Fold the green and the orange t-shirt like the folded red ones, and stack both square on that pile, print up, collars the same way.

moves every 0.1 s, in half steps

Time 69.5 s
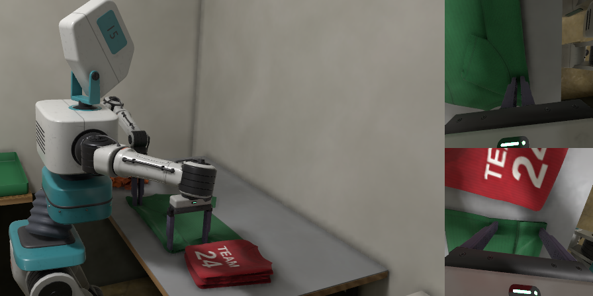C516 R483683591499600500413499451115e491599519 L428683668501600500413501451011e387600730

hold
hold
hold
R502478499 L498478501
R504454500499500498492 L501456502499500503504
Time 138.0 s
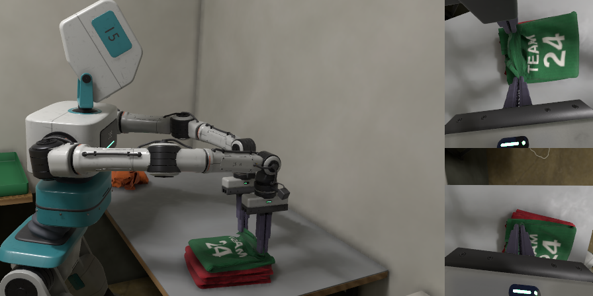C516 R540664554504600496407502463004e468591529 L527664586507599488407502463004e470596649

L501500502
R499502498
R500504496 L500502504
R502504495 L499504507
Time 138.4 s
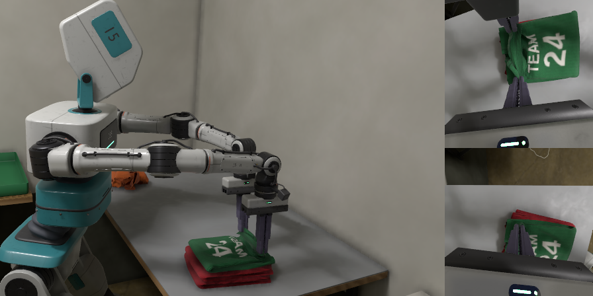C516 R540664554504600496407502463004e468591529 L527664587507599488407502463004e470596649

R502504495 L499504507501502502500
R502504495501500502500 L498504505
R502504495 L497504504
hold
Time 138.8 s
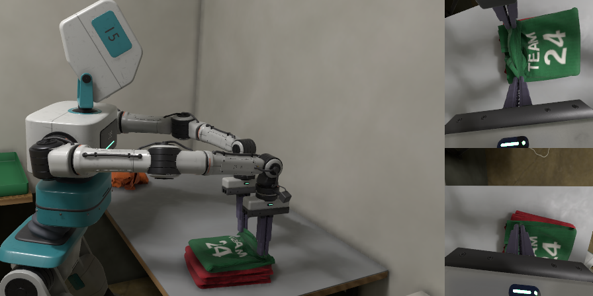C516 R540665553503600497407502463004e468592529 L527665588507599488407502464004e470596650

hold
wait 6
R501500497498500501508 L501500502500500500510
L501498502500500500509
R502500499500500500521 L501498502500500500521
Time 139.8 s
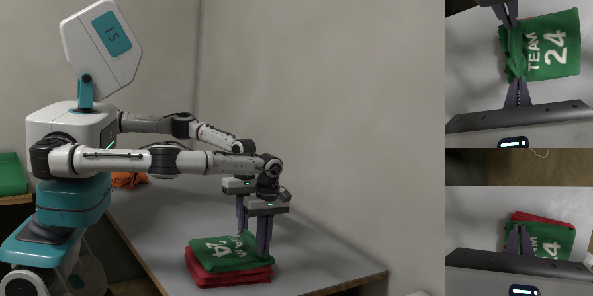C516 R541665553503600496407501464012e468592530 L527665588507599488407502464011e470596650

R502498499 L500498500
R501496502499500498511 L500498500498500501524
R501496502 L500496500
R502498499498500501513 L500498500500500500532
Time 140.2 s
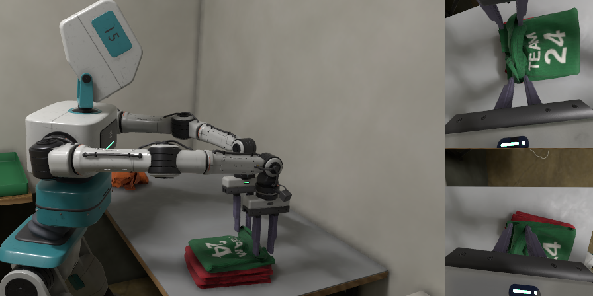C516 R541664553504600496407502464036e468592530 L527664588506599487407501464037e470596651

R502498499 L502498499
R501498502500498500512 L500498500500500500512
L500498500
R500496500 L500498500
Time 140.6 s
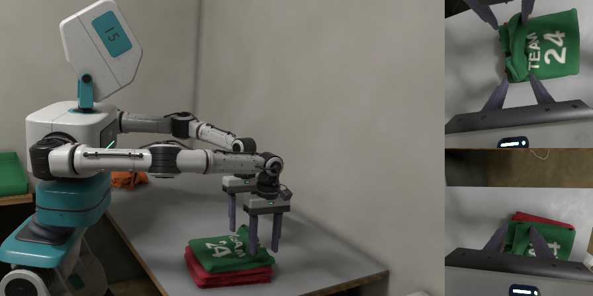C516 R541664553503600495407501463061e468592531 L527664588507599487407502464060e470596651

R500498500
hold
hold
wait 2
R497496499503500496500 L499494498500498496500e500486509
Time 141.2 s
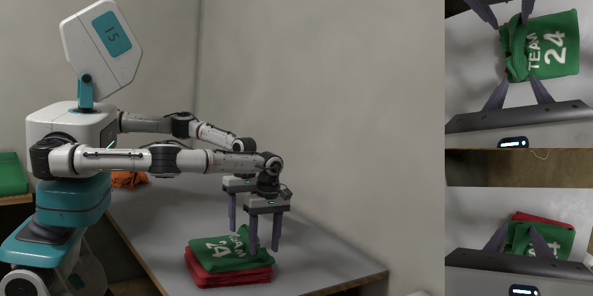C516 R541664553504600496407502463061e468592531 L527664588507599487407502463060e470596651

R495490498508500494500 L496490495502498490500
R491486495512500492500 L493486495502498490500
R490490498512500492500 L493490495502500490500
R492492502512500492500 L495492498503500488500
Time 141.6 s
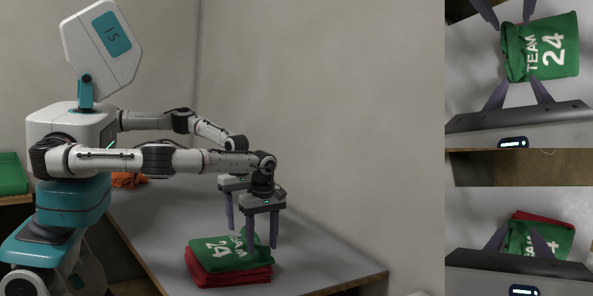C516 R539661552510599503408510463061e466588519 L526661587515598489408510463060e470592654

R493494503514500491500 L494494496503498488500
R493496503513500489500 L495496494503498488500
R494498505513500489500 L497498490504498485500
R495502509512500488500 L501502488504498485500
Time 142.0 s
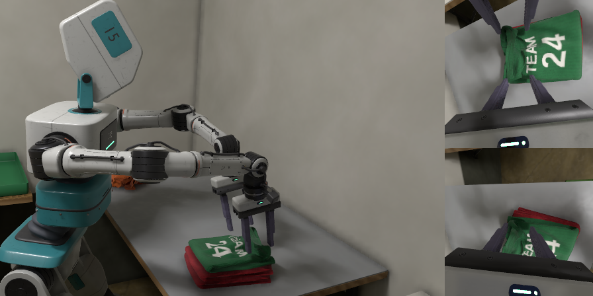C516 R538660554518598513409521465061e462587508 L525660586526596492410521462060e470589656

R496504511512500488500 L507504486507500486500
R505504511511500486500 L514502491507500486500
R515502508509500487500 L518500500505498487500
R525498510506500488500e496498495 L525500510505498487500
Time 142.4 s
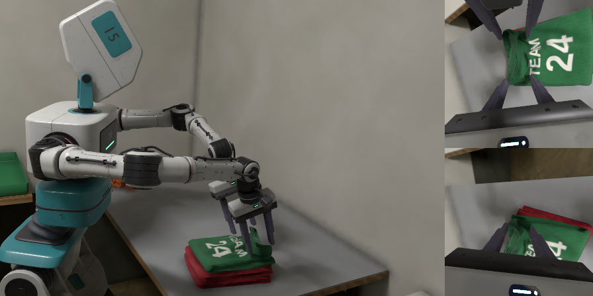C516 R539661555526595519411532467061e459589501 L528661584535594496413531462060e470588653

R530498512505500487500 L530500512505500487500
R530500512504500489500 L528500513504500489500
R525502510503500492500 L526500512503500492500
R522502509504500494500 L525502510503498492500
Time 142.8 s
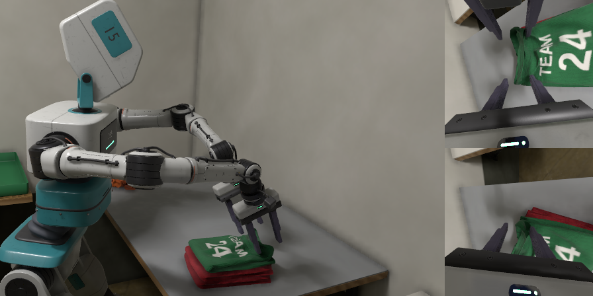C516 R546661558534591522414540468061e460589503 L535661587543590499416540463060e470588653

R521504508504500494500 L521504508
R519504507502500495500 L518504505502500495500
R519504507500502496500 L517504507502500495500
L509502505
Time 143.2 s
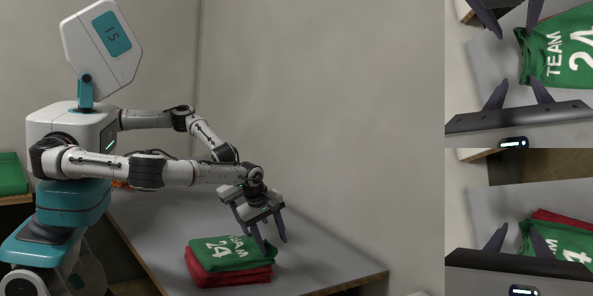C516 R550662560537590523415543469061e461591505 L538662589546589501418543463060e470589653

R503500501501500497500
L499500498
R499500498500500500500
hold
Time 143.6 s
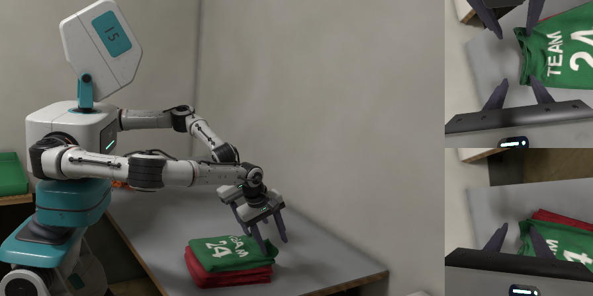C516 R550662560538589523416544469061e461591504 L539662589546589501418543463060e470589652

R501500502 L501500502
R509502505 L509502505501500497500
R517502507501500497500 L517502507e500498496
R522502509503500496500 L522504509501500497500e499496494
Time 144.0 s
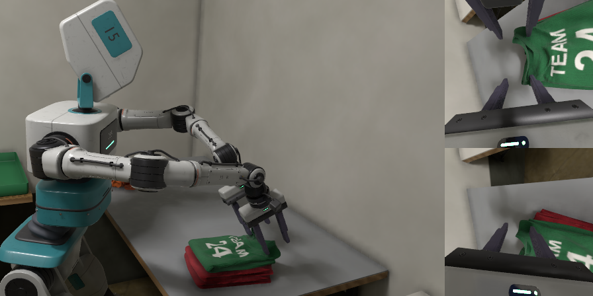C516 R552662561539589524416545469061e462592506 L541662590548588501418545463060e470589652

R524502508503500496500 L526502508500500496500e500502496
R527502509 L526502508502500495500
R527502509501500497500 L525502510
R522502509500500496500 L523502511501500497500
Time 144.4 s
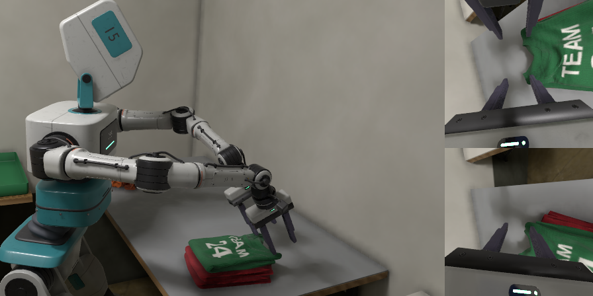C516 R558663563540588525417547470061e464594511 L546663592550587502420547464060e470590651

R520502508502500495500 L520502508501500497500
L511500504
R504502500 L504500500
R500500500
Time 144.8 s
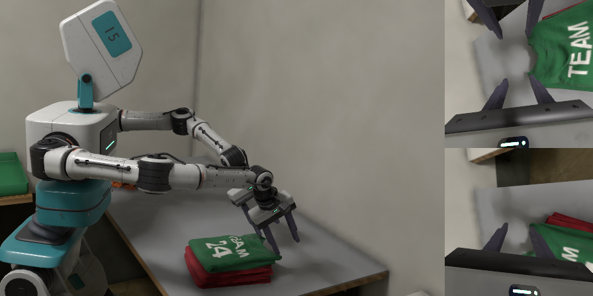C516 R560663564542587526418548470061e465595513 L549663593551586502420548464060e470591650

hold
hold
R504478500 L502478504
R506456499 L504456505499500498500
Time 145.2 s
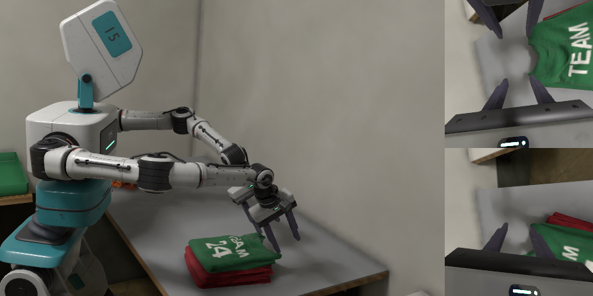C516 R561660564542587526418548470061e465595513 L549660593551586502420548464060e470591651

R504444500e502468508 L503446505
R504444498 L499448507
R501446497497500504500 L497448508499502503500
R496450497496500506500 L492450506498502505500
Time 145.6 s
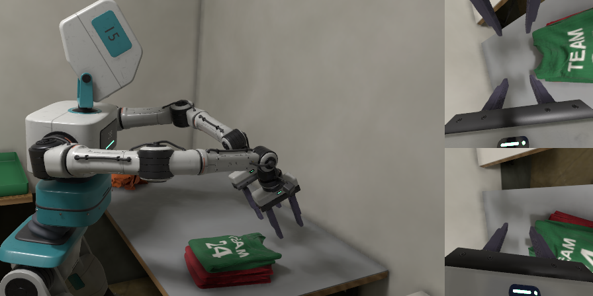C516 R561648563540588525417547469061e465589515 L549648594550586501420548464060e469585653

R486452493495500509500 L482454509496500511500
R475456485493500512500 L472456507495500513500
R465460477492500515500 L461458507494502516500e494472520
R455464475492500515500 L452464507494502516500e492472526
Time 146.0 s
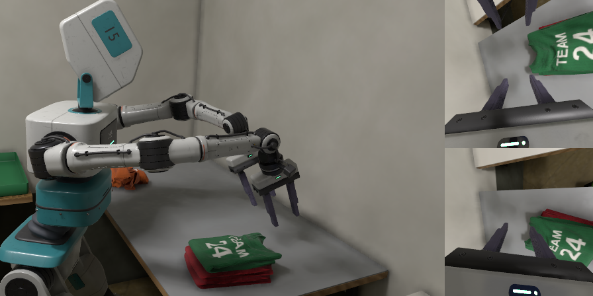C516 R555638560532593520413537467061e465583517 L542639596541591497415538463060e468580657

R446468470493500512500 L448468507495500513500
R442472468493500512500e479468466 L443472505495500513500
R442478468493500512500 L443478505495502513500
R449482471494500512500 L448484507496502511500
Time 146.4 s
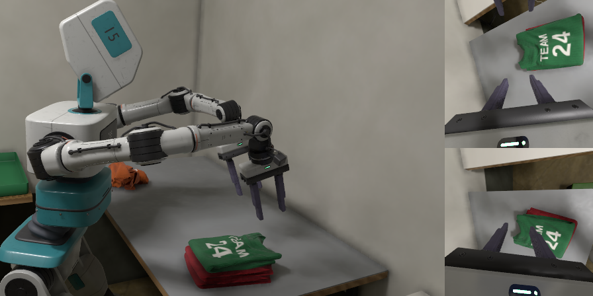C516 R542633553524596515410528465061e460577510 L529633597533594493412528463060e467575664

R469490482 L469492504499500507500
hold
R498502501
L501502502
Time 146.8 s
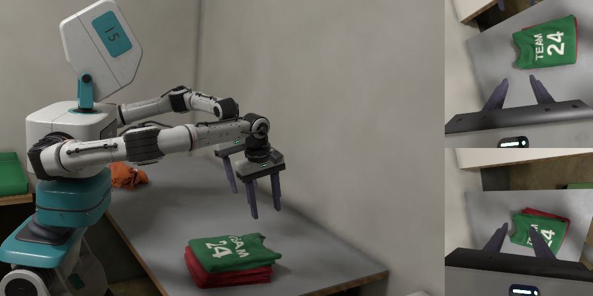C516 R540632551522596514410526465061e459576507 L527632598531595493411526463060e467575666

hold
R498502501 L499502498
R489510505500500504500 L496510487497500504500
R476518509502500508500 L493518472496502506500
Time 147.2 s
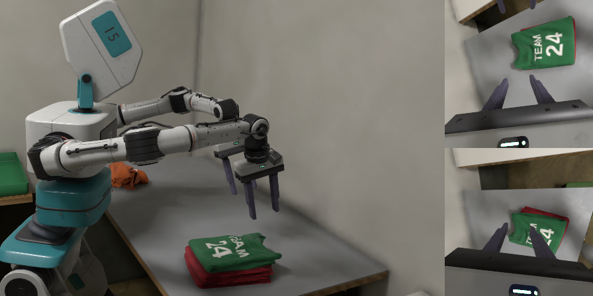C516 R539633552521597514410525465061e459576507 L526633597530595493411525462060e467575665

R468524513503498510500 L492524464496502506500
R466526512501498511500 L490524460495500507500
R467530514501500511500 L489528463493500508500
R468532516503500510497 L490530465493502508497
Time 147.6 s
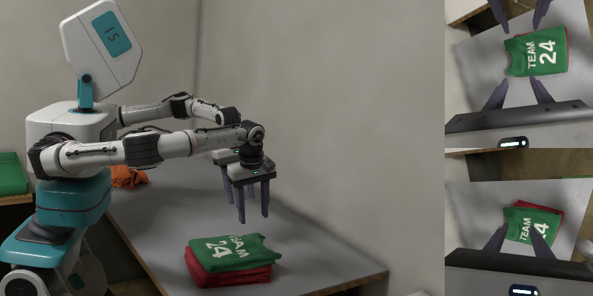C516 R531639555513598515408517465061e459578505 L524640588524596488409518462060e468579660

R468534513503498512500e500508496 L489532463495502507500e505516478
R470534512502498513500 L490534465495502507500e503514479
R470536512502498513500 L491538471494502510500
R474538510502498513500 L492540475492500511500
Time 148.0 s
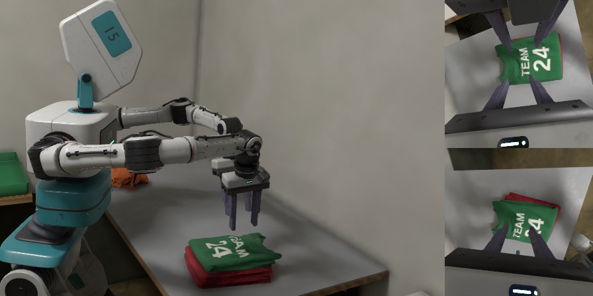C516 R524647558504598517407510464058e459580504 L522647581517597483408510463057e469584655

R479540508502500514500 L493538477494500510500
R482540509504500513500 L493538481493502508500
R485540505503498512500 L496540487493502508500
R490538503501498511500 L497540493495500507500
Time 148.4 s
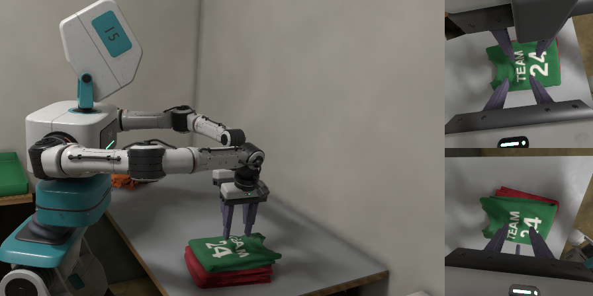C516 R520656559494598519407501463058e461586506 L521656577510597478407502463057e470590653

R496540502 L498540496496500506500
R498540501501500502500 L499540498
R500538500e503512501 L500538500
R500538500 L500538500
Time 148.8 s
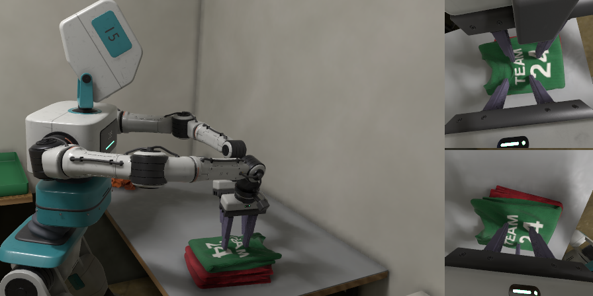C516 R520665559492598519407500463058e462590507 L520665577508597477407499463057e471596653

R500536500 L500536500e500514500
R499532498500500500497 L500532500e500510500
R499520498 L500518500
hold
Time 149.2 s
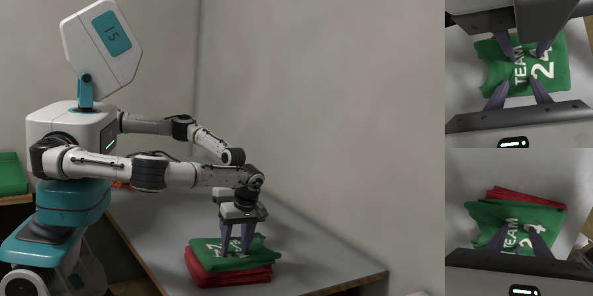C516 R520670559492598519407500463057e462592507 L521670577508597477407499463057e471598652

R500500500500500500496
R500500500500500500509
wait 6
L500502500
hold
hold
hold
R502480499 L500480500
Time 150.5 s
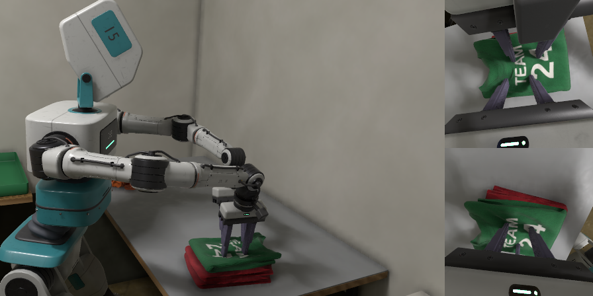C516 R520670559492598519407499463056e462593507 L520670577508597477407499463057e471598652

R503456501 L500456500
R503442501 L500442500501500497500
R502438499499500498500 L500440500
R501438497496500495500 L498438505505500497500
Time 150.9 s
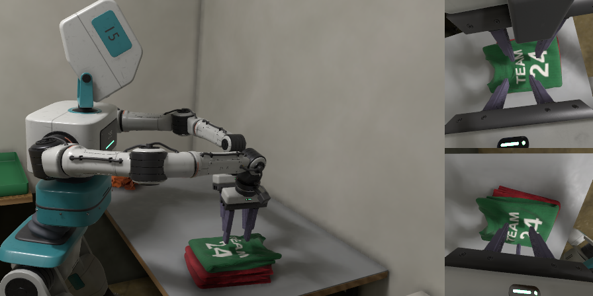C516 R521657559493598519407500463056e462588507 L521657577510597478407501463057e470593653

R501436493493500495500e490458498 L493438512509500500500e494456492
R500436487494500492500 L486438518511500499500
R498436481494500492500 L481440525511500499500
R497438475493500495500 L475442532511500499500
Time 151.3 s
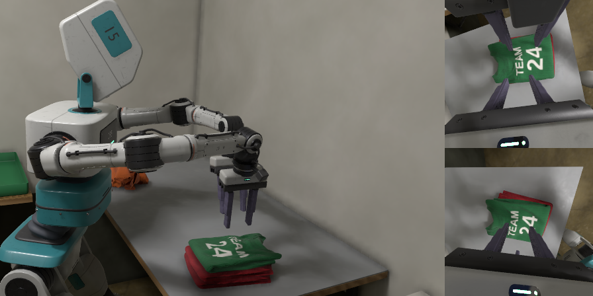C516 R520643556499599514407504463056e459580505 L517644581510598486407505463057e469584653

R495440471493502495500 L472444538511500499500
R494444469494502492500 L470450543509500500500
R493448468494500492500e478468482 L465454543509500500500
R493454468495500494500e480470485 L465460543508498498500
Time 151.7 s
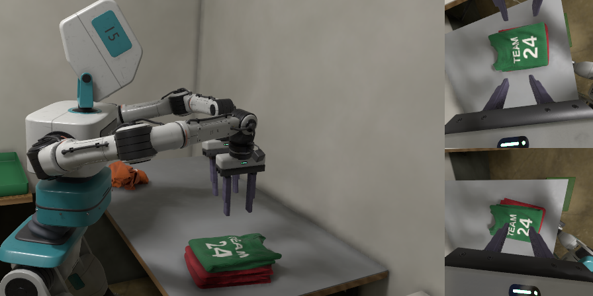C516 R519631549505599509407508464056e455573501 L510633590512599492407508463057e468576660

R492460470496500495500 L468466540508498498500e487468533
R496478482 L481480525
R499494494
hold
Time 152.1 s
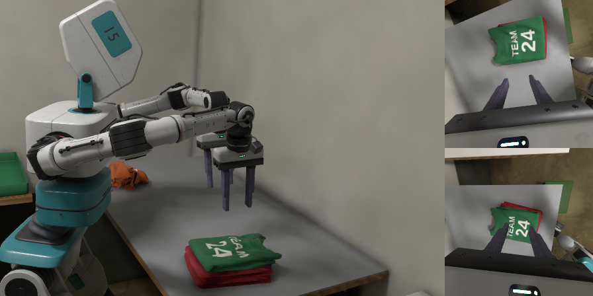C516 R518627545506599508407509464056e452570499 L507629595512599495408510463057e466572665

hold
L500500500 B500500501
B500500508
B500500520
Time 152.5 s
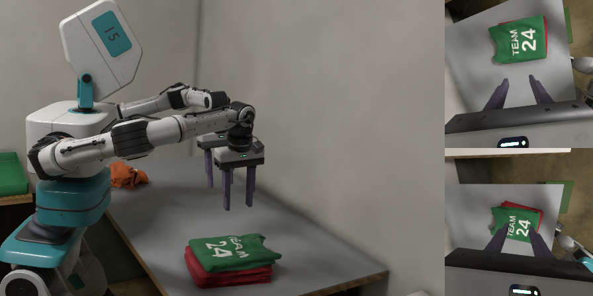C516 R519627548506599508408509462056e453570500 L507629597512599496408509461057e465572666

R502500504 B500500535
L500500504 B500500548
B500500559
R499500503 B500500566
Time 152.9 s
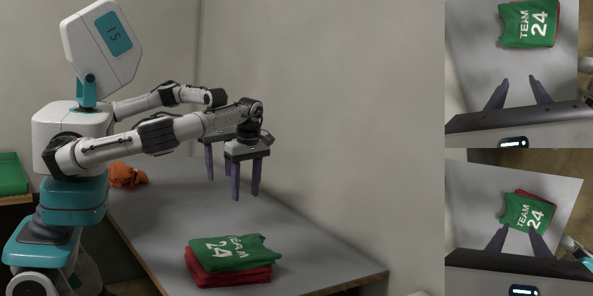C516 R525627570504600509415508448056e466570511 L505629617513599497415509448057e455572677

B500500571
B500500572
B500500570
B500500565
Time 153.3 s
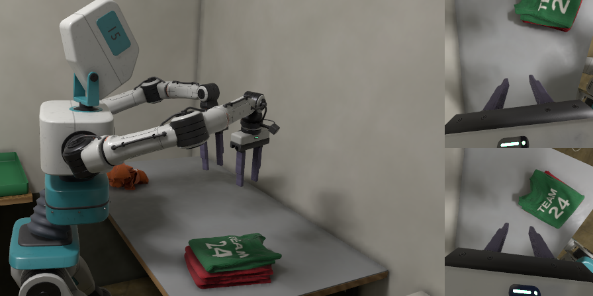C516 R528627602502600509428508431056e483570532 L498629643513599500428509431057e436572691

L500500500 B500500557
B500500547
B500500534
R501500497 L501500497 B500500519
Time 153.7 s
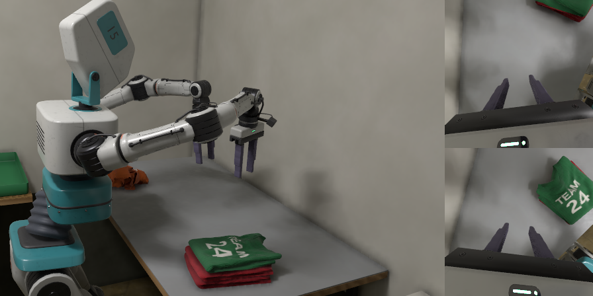C516 R526627622501600509437508423056e492570548 L492629659513599502438509422057e422572699

hold
R502500495
R501500497
L500500500
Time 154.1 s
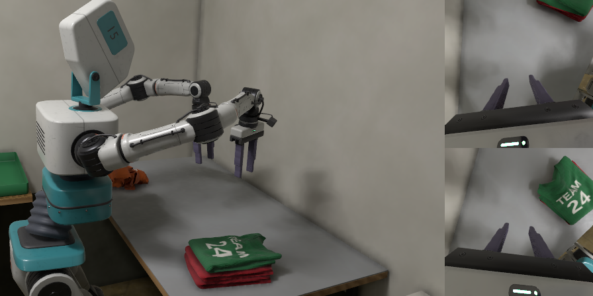C516 R526627621501600510437509422056e492570548 L492629658513599502438509422057e421572699

hold
hold
hold
R484500512501502502500 L481498520501502502500
R466500527502506504500 L461496539500506504500
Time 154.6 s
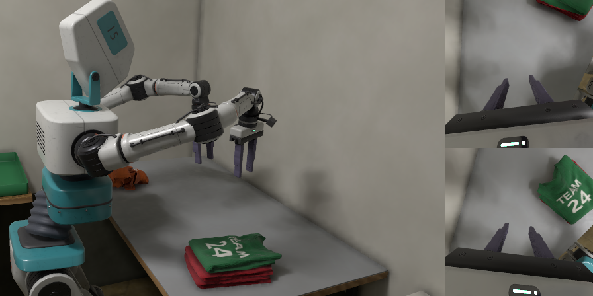C516 R525627622501599510437508423056e492570548 L490629660512599502438509422057e420572700

R457500536502506504500 L453494549499508503500
R455500535502506504500 L451496550500508504500
R453500536501508506500 L446496550499508507500
R449500538501508506500e495490522 L443498552499508507500e450500544
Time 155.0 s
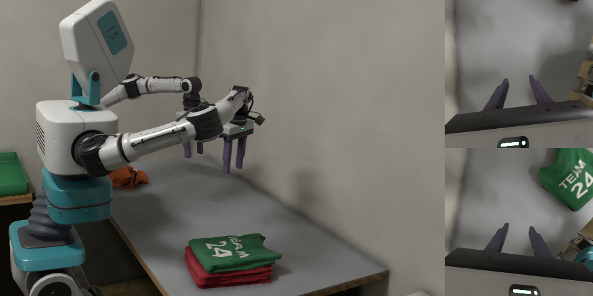C516 R515627630498599511433507426056e492570552 L479628671509600501433507426057e411573711

R445502542503508505500e494488520 L438498556501508506500e446498544
R443500543503508505500e494490520 L436496557501508506503e445504542
R440500542503508505500 L437496554499508507500e444508540
R437500544503508505500 L435500555499508507500e440508537
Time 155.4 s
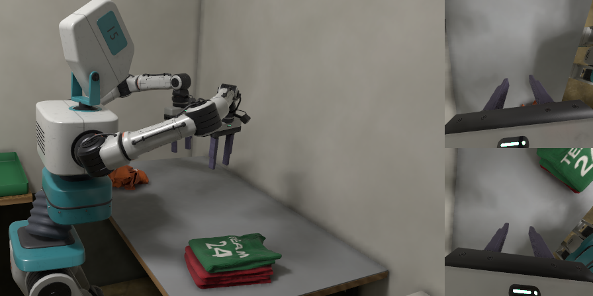C516 R503627639495599513428505431056e491567557 L465628683505600500428504431060e398574721

R435502544503510505500 L433500554501510506500
R433502545503508507500 L431500555501510506500
R431502546504508509500 L431500555501508506500
R432504548506508508500e493494528 L432500552500508504500
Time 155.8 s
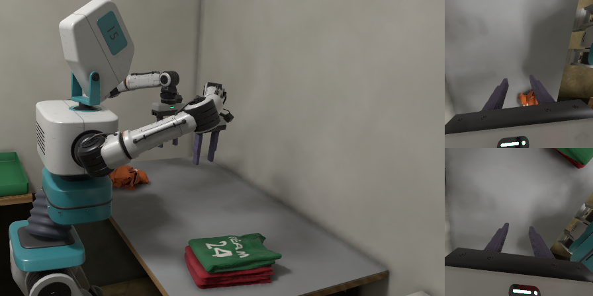C516 R488627649491598515423503436056e489567564 L450628695501600500423501436060e384577728

R430506549509508509500e493496523 L433502550499508503500
R428508548511508510500e496500520 L430502549501508502500
R427512546511508510500 L432504548501508502500
R429514545511506510500 L434506547501508502500
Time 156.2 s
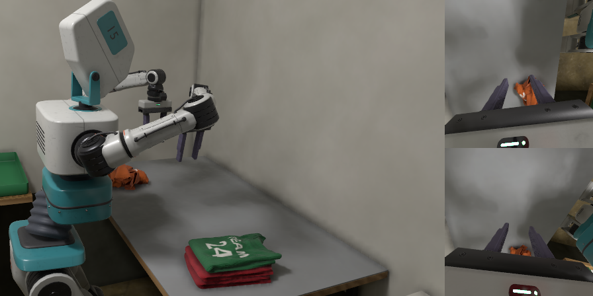C516 R472629659486596523419502441056e488566569 L435628706501600500419501441060e368581732

R429516545511506510500 L434508543501508502500
R429518545511506508500e493502523 L435508540501508502500
R429520543511506508500e492502526 L437508539500506500500
R431520542511506508500e492502526 L438508536500506500500
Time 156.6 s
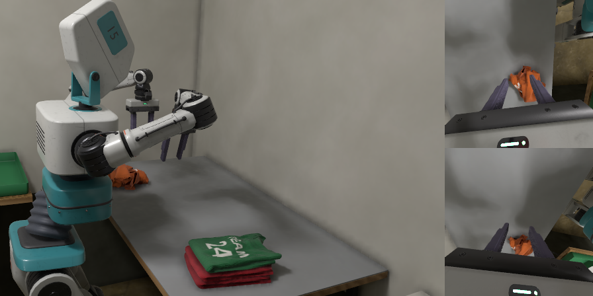C516 R456633669481593531416502445056e487567575 L421630715501600500416501445060e352587733

R434520538511506508500 L440510533501506502500
R438520536510506506500 L444510531501506502500
R443518534508506507500 L448508529501506502500
R448516529508506507500 L454508524500506500500
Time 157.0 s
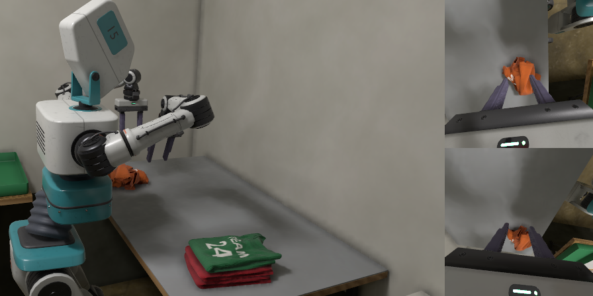C516 R443638677478590538414500449056e485568582 L408632722500600500414500449060e339592731

R468510517 L473506513
R489504505 L491502504
L500500500
hold
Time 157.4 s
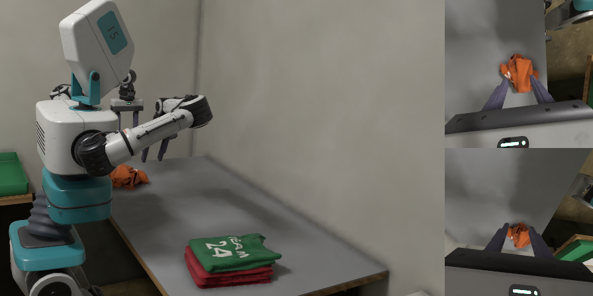C516 R438639679477588541413500451056e484569584 L405633723501600500413501451060e335593730

R500500500502498499500
R497500508505492497500
R497500517510488497497
R497500521512484497500e501510506
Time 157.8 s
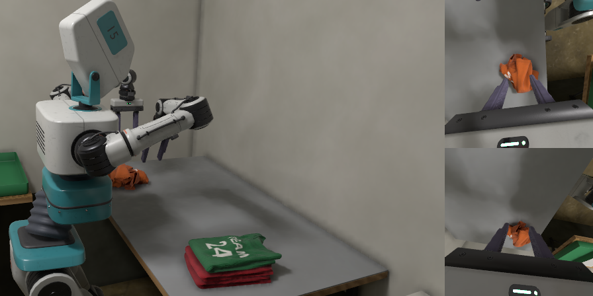C516 R438639681476587542415502447056e484570584 L405633723501600500413501451060e335593730

R497502521511482495500
R495502522513482494500
R494502525514480493500
R492502526514480493500
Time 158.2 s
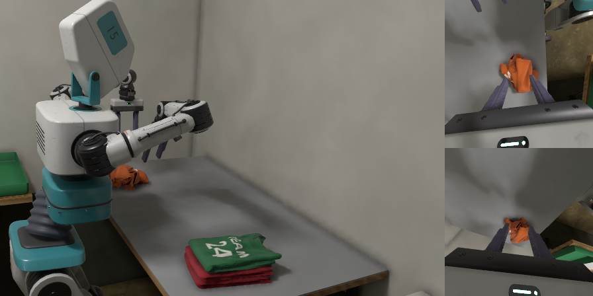C516 R437639686473584547425512435053e485573586 L405633723500600500413500451060e335594730

R492504526515480495496
R492504526515478495500
R491506527514478493500
R489506528514478493500
